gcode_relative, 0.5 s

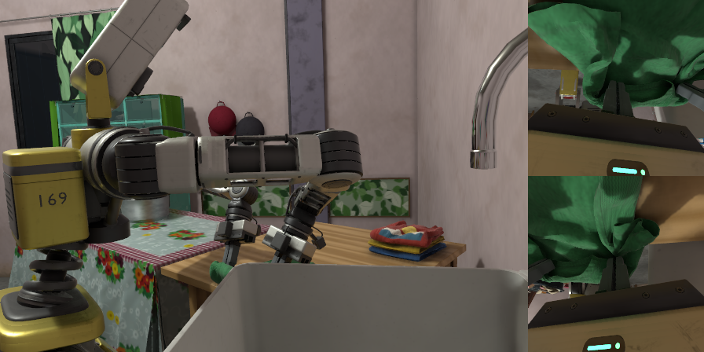R 343 -125 45, -52 10 -85, 17 -96 -22, 3. L 318 18 46, -45 -27 -85, 18 -96 22, 2. Base. Camera -187 -873 400, 57 81 -12, 81 -58 -5

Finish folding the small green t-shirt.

T1 G91 G1 X-14.5 Y-2.3 Z-10.3 A-0.9 B4.2 C0.9 S18.3
T2 G91 G1 X-14.6 Y-2.8 Z-9.8 A-0.7 B4.0 C-1.3 S17.2
